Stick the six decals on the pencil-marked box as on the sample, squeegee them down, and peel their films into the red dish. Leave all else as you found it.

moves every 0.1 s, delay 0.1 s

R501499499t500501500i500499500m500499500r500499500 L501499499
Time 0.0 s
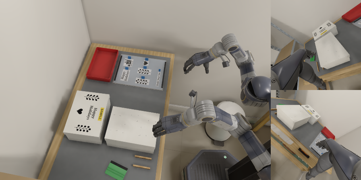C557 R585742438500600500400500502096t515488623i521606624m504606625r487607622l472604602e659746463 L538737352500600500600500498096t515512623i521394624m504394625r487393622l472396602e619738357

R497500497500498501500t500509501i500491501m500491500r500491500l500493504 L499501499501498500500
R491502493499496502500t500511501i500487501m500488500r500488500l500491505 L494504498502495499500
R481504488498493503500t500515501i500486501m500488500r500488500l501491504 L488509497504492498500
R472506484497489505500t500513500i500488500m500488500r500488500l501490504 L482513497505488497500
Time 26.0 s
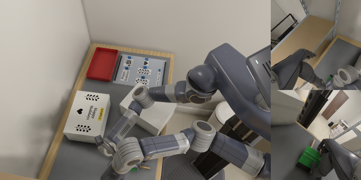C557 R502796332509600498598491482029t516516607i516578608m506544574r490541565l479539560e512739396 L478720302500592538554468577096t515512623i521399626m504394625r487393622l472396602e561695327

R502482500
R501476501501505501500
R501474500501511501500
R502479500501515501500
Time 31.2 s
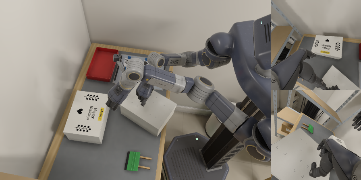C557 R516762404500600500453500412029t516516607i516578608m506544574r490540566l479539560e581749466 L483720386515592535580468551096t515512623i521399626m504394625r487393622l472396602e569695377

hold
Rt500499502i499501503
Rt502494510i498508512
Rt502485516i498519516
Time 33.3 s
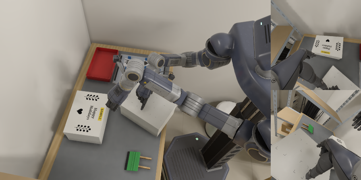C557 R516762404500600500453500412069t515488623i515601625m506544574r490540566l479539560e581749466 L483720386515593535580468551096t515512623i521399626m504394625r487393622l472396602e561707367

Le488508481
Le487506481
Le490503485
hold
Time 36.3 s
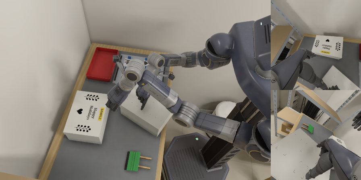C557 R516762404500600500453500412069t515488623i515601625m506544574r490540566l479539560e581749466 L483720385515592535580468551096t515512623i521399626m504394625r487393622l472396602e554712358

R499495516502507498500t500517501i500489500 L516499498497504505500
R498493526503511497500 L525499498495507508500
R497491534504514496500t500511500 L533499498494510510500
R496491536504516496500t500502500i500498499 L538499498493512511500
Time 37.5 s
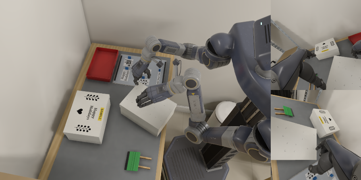C557 R512757435524597503413523456040t515509624i515585625m506543574r490540566l478539560e580741475 L520721383481598511597518514096t515512623i521399626m504394625r487393622l472396602e574745351

R496503502501517493500 L539529510494511511500
R496504501500517493500 L535536512496510510500
R496504501500517493500 L530541514497508508500
R496504501500517493500 L525544516498507507500
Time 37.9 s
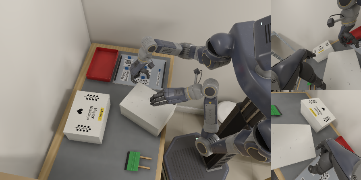C557 R509758436536593495408535483041t515508624i515585625m506544575r490540567l478539560e574740474 L538736387464593507593537494096t515512623i521399626m504394625r487393622l472396602e595761335

R496504501500517493500e492491505 L521546518499506506500
R496504501500517493500e493486509 L518545517499505505500
R497504502500516493500e493489506 L517541516499504504500
R497504501499516493500e493489506 L513531512500503503500
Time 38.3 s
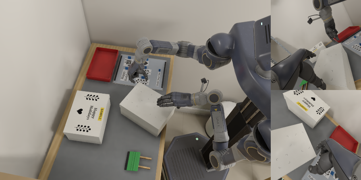C557 R507760437543589484411545506041t515508624i515585625m506544575r490540567l478539560e571736476 L546755395456590508588545486096t515512623i521399626m504394625r487393622l472396602e607765322

R496504501499517493500e492488506 L509520507500502502500
R496504501500517493500e492485508 L505509503500501501500
R497504501500517493500e493486506
R497504501500516493500e493488505 L501500499
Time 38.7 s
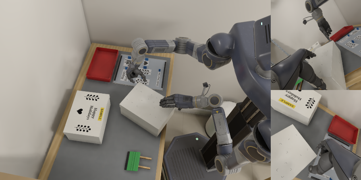C557 R505762437547583471421555528041t515508624i515585625m506544575r490540567l478539560e568730479 L549763398454588509587547483096t515512623i521399626m504394625r487393622l472396602e609766320

R497504501500515494500e494489504
R498502501500511496500e495493502
R500501500500507497500
R501500500500504498500
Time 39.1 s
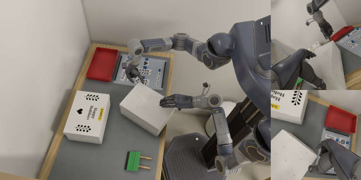C557 R504764438548579462432560541041t515508624i515585625m506544575r490540567l478539560e566727480 L549763398454588509587547483096t515512623i521399626m504394625r487393622l472396602e609766320

hold
hold
R503504498 L498504501
R506509497 L496509502
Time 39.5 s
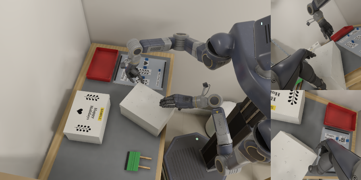C557 R504764438548579460434562544041t515508624i515585625m506544575r490540567l478539560e566727480 L549763398454588509587547483096t515512623i521399626m504394625r487393622l472396602e609766320

R509511495 L493511504
R510509493 L492510506
R509505493 L492505505
R508502494 L494501504
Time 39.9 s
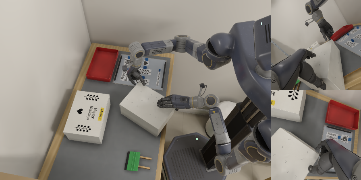C557 R507769436548579460434562544041t515508624i515585625m506544575r490540567l478539560e569731479 L545768401454588509587547483096t515512623i521399626m504394625r487393622l472396602e608766321

hold
R503499498500501500500
Lt502496502
Lt502495502
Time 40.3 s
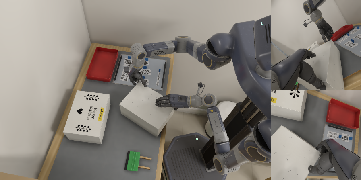C557 R508769435547579460434561544042t515508624i515587625m506544575r490540567l478539560e569731479 L544768402454589509587546483096t513515622i521399626m504394625r487393622l472396602e608765321

R502499499i500497501 L500499499t503494502
R500495496 L499494497500500501500
R497489493i500496501e490491502 L496488494t503493503
R494481487i501494500e483479506 L492481488
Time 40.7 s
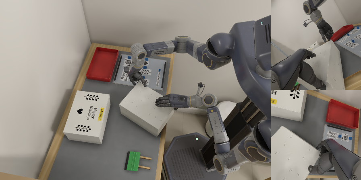C557 R507767434547579460435561544043t515508624i515588626m506544575r490540567l478539560e567730479 L543766401454588509587547483096t515515622i521399626m504394625r487393622l472396602e607766321

R490475482e476473504 L489474482t503492503
R487472477i501494500e471468501 L485471477
R484472472i501494500e468471495 L482472474t502491503
R482475469e466479487 L480474471
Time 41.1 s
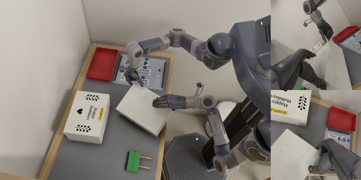C557 R502757427547579461435561545042t515508624i515588625m506544575r490540567l478539560e559720481 L538756393454588509587547483096t515514622i521399626m504394625r487393622l472396602e607765321

R480478467499499500500i501492501e466476485 L478477468t502491503
R479481465e467474483 L477481467
R479485464i501491501e468480477 L476485466
R478490463e470489472 L476489465t502491503
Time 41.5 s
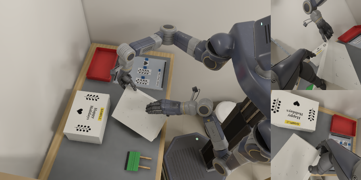C557 R492748413547579461434561544042t515508624i515587626m506544575r490540567l478539560e544709475 L528747380454589509587546483096t515513623i521399626m504394625r487393622l472396602e607766321

R478494462e472491470 L475493465
R478498462i500492500 L475498465
R478502462 L475502465t504490503
R479507463 L476506466
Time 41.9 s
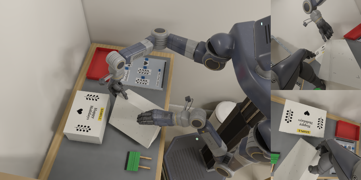C557 R480746396547579461434561544041t515508624i515585626m506544575r490540567l478539560e529703458 L516746363455589509587546483096t514513622i521399626m504394625r487393622l472396602e608766319

R481510466i501493499 L478508469
R486511473 L482509476
R490510480 L487508483t505489503
R495507486 L491505489
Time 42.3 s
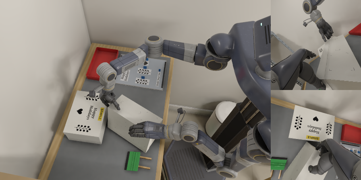C557 R472750385547579461434561544040t515508624i515584625m506544575r490540567l478539560e524703446 L508750351455589509587546483096t514514622i521399626m504394625r487393622l472396602e609766318

R498505490i501495500 L494503493501500501500
R500503494
Lt506488504
Ri500494501 L500499501
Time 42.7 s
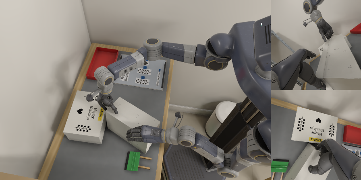C557 R470751383547579461434561544041t515508624i515585625m506544575r490540567l478539560e523704444 L506751349455589509587546483096t514513623i521399626m504394625r487393622l472396602e610766318

hold
R503500499 L501499501
R497500503 L506498498t506489503
R492497507t500504500i500497500 L511496493t504493502i500501500m500504500r500504500l500503502
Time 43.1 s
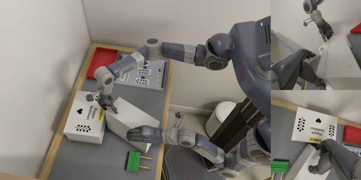C557 R469751384547579461434561544040t515508624i515583626m506544575r490540567l478539560e523703444 L507750349454588509587547483096t516509624i521399626m504394625r487393622l472396602e611766318

R492485509500501500500t500512500i500502500e497487498 L512489489501500501500t500501500i500509500m500512500r500512500l500509505
R497474512501503500500 L510487486503501501500t497506498m500512500r500512500
R512479524502508502500t500510500 L505509483505503501500m500512500r500512500l501509504
R528490536503513504500t500509500 L500536480508504502500t498503499i500507499m500512500r500512500l501510503
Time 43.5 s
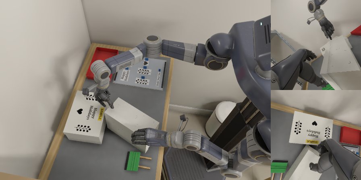C557 R467744388545580460435560547031t515518624i515585626m506544575r490540567l478539560e522699444 L510747344453587513586548483088t516509624i521408626m504405625r488405622l472404607e613766318

R535499543504515504500t500509500i500501500 L499549478509505502500i500510500m500512500r500512500l500510502
R535504544504515503500t500503500e529507545 L499550478509505502500i500510500m500512500r500512500l500513501
R534510542505515502500t500502499i500493500m500500499r500500499l500500499 L498548478510504502500i500511500m500512500r500512500l500513500
R533514540505515502500t500501500i500498500m500500499 L498544480509503502500i500511500m500512500r500512500l500512500
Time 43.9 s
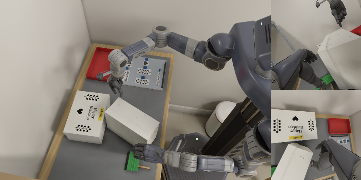C557 R483746409529585456446553566023t515526624i515585626m506544574r490540566l478539560e537703469 L509771334453583529583553484076t515511623i521419626m504421625r488421622l473420609e628765318

R532518539506515501500t500503500i500491500m500500499 L499533484507503502500i500512500m500512500r500512500l500512500
R532520539506514501500t500502501i500488500m500500501l501500500 L500521490504502502500i500512500m500510500r500507500l500505500
R532521538506514501500t500503500m500500501e535508525 L500509495t500489502i500502499m500500499l500503500
R532521538506514501500i500487500e535495525 Lt500493501i500504500m500503500r500503500l500503500
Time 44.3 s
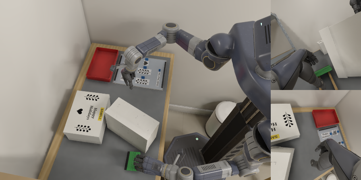C557 R496755426517589458462545581014t515528625i515572626m506543574r490540566l479539559e552709481 L508781330452580536582556485061t515509624i521433626m504433625r488432622l472430609e629765318

R532521538506514500500t500507498i500494498m500500499e536496522 Lt500486501i500503500r500503500
R532521538506514500500t500501500i500496500m500501500e537504517 Lt500489499
R531521537506514501500t500502499i501495499m500500499e538506514 L501500500t500490500m500502500
R531520537506514501500t500507498i501489498m500500498r500500498l500500498e540506512 Lt500489500
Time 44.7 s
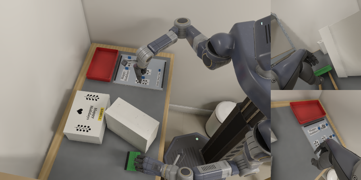C557 R510764443507593463480538591008t515532624i516565625m506544574r490540566l479539559e570709489 L508781330452580536582556485044t515494624i521436626m504435625r488435622l472433609e629765318

R532520538506514501500t500499500i500498500m500499500r500500501l500500501e541506509 Lt500486500
R532521538506514501500t500505499i500495499m500500499r500500499l500500499e542505507 Lt500485500
R531521537506514501500t499495502i499505502m500500502r500500501l500500501e541505504 Lt500485500
R531521537506514500500i499503501e539505501 Lt500494499i500502499m500501499
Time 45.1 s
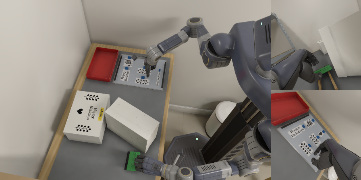C557 R522773458500595469497530595001t515535623i516559624m506543573r490540565l479539559e584711492 L508781330452580536582556485030t515480625i521436626m504436625r488435622l472433609e629765318

R531520537506514501500r500500501e538500500 Lt501490498i500506498m500503499
R531520537506514501500e530484503 L501500499501500500500t500498500i501500500m500501500
R530520535506513501500t500499500e520472505 Lt500492499i500502500m500501500
R527518533505512501500e511468505 Lt501488497i500504499m500502499
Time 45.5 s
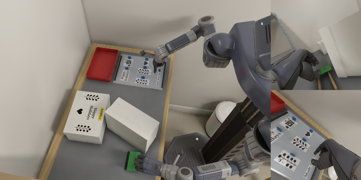C557 R536784477492598480520521596007t515531625i515563626m506543575r490540566l479539559e602706493 L508781330452580537582556486019t515471624i521438625m504437625r488435622l472433609e629764318

R521513525504510500500e503471505 Lt500500501i500498500m500498500
R515508517503507500500e500480503 Li500496501
R508503507e500491501
R503500502e499498500
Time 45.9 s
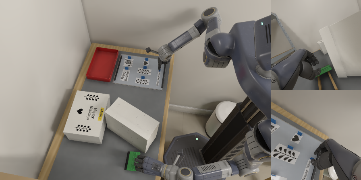C557 R543788485490598485530518594007t515531624i515563626m506543575r490540566l479539559e604698494 L508781330452580537582556486019t515470625i521436625m504436625r488435622l472433609e629764318

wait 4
L501500500
hold
hold
hold
R502505496t500501500i500499500
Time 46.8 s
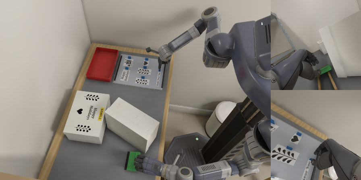C557 R543788485490598485530518594007t515531624i515563626m506543575r490540566l479539559e603698494 L508781330452580537582556486020t515471625i521436626m504435625r488435622l472433609e629765318

R502511494
R502513495
R501511496i500499500
R501506497t500501500
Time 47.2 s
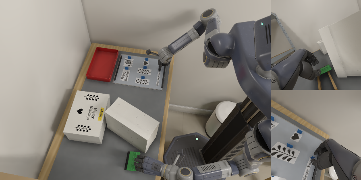C557 R543793484490598485530518594006t515532624i515562626m506543575r490540566l479539559e602702494 L508781330452580537582556486020t515471625i521436626m504435625r488435622l472433609e629765318

hold
hold
Rt500504500i500495500
Rt500505500i501494500
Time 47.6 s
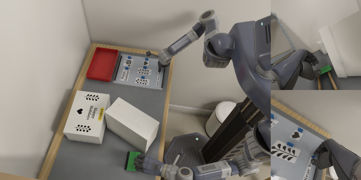C557 R543794483490598485530518594004t515533624i515561626m506543575r490540566l479539559e602702494 L508781330452580537582556486020t515471625i521436626m504435625r488435622l472433609e629765318

Rt500505500i501494500
Rt500505500i501493500
Rt500505500
Rt500505500i500496499
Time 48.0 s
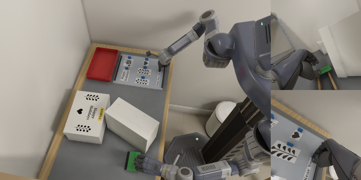C557 R543794483490598485530518594000t515538625i516554626m506543575r490540566l479539559e602702494 L508781330452580537582556486020t515471625i521436626m504435625r488435622l472433609e629765318

Rt500502499i500497499
Rt501505497i501493497m500500498r500500498l500500499
Rt501506497i502492497m500500497r500500497l501500497
Rt501507498i502492498m500500497
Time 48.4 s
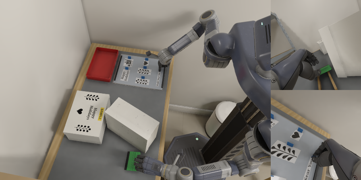C557 R543794483490598485530518594000t515540624i517552625m506544574r490540565l479539559e602702494 L508781330452580537582556486020t515471625i521436626m504435625r488435622l472433609e629765318

Ri501493498m500500497r500500497
Rm500500497r500500497l500500498
R501496500m500500497l500500498
R501490499i501496498m500500497r500500497l500500498
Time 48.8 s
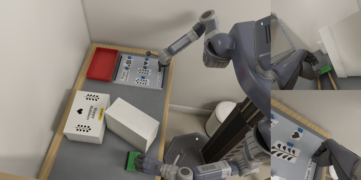C557 R543794483490598485530518594000t515539625i517550625m506544570r490540561l479539556e602702494 L508781330452580537582556486020t515471625i521436626m504435625r488435622l472433609e629765318

R501481499m500500497l501501498e500487501
R499474496501499501500e493473503
R490470485500495501500m500500497r500501498l500501498e481470503
R480470472500490500500e474480503
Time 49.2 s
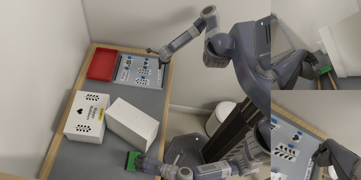C557 R541783481489598485526518595000t515539625i518549625m506544566r490540559l479540553e599692495 L508781330452580537582556486020t515471625i521436626m504435625r488435622l472433609e629764318

R474472465500487500500e469489501 Le500500500
R473475463500485500500m500501499r499502499l500501499e467494499
R473476462500485500500e464495497
R473475463500486501500e463491495
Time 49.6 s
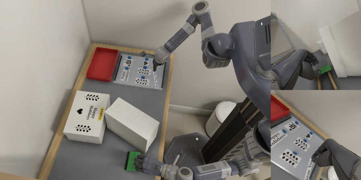C557 R530773467493598483508517598000t515539625i518549625m506544564r490542557l478541552e589689495 L508782330452580537582556486020t515471625i521436626m504435625r488435622l472433609e629765318

R473475463499486501500
R473475462499485500500
R473476462500485500500
R472476463500486501500e463491485
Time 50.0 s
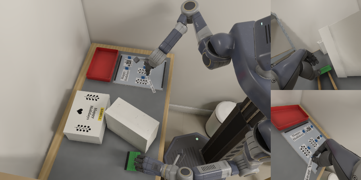C557 R516761449497598482484517597000t515539625i518549625m506545564r490542557l478541552e568685491 L508781330452580537582556486020t515471625i521436626m504435625r488435622l472433609e629765318

R472475463499486501500t502509497i500497499e466489484
R473475462499485500500e467490482
R473475462500485500500e468492481
R473476463500485501500e470491478
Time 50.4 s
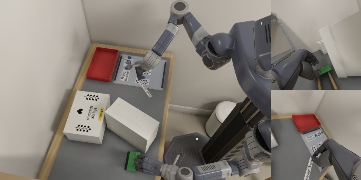C557 R505752435500598481465518592000t515539625i517550625m506545564r490542557l478541552e556682485 L508781330452580537582556486020t515471625i521436626m504435625r488435622l472433609e629764318

R473477463500486501500e472492478
R472479462499485501500e473494476
R471485460499484501500e473495473
R470490459500484501500
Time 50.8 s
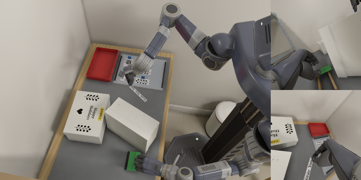C557 R490742416505598481442518580000t515539625i517550625m506545564r490542557l478541552e540677472 L508781330452580537582556486020t515471625i521436626m504435625r488435622l472433609e629764318

R471496460500486501500
R475502464499488501500e478513475
R483507473499492501500
R491509483500496501500
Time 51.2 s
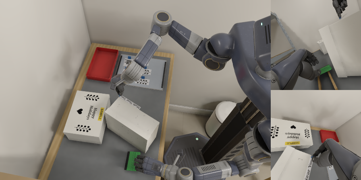C557 R479743401507598482429518568000t515539624i517550625m506545564r490542557l478541552e531681461 L508781330452580537582556486020t515471625i521436626m504435625r488435622l472433609e629764318

R498506493
hold
R502499500
hold
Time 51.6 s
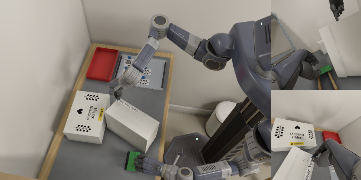C557 R478744399507598482428517567000t515539624i517550625m506545564r490542557l478541552e530682460 L508781330452580537582556486020t515471625i521436626m504435625r488435622l472433609e629764318

R501500499
R500501496499502499500
R499502492498504498500
R498504491498504498500
R499505491
